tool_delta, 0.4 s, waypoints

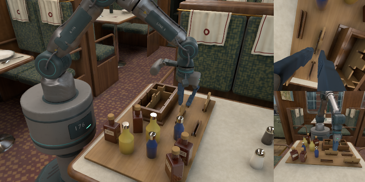R 195 534 829, 0 100 0, -89 0 46, 19. Base. Camera 619, -1 50 87, 100 1 0

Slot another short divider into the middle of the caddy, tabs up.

R500498536500500500500 B500500500
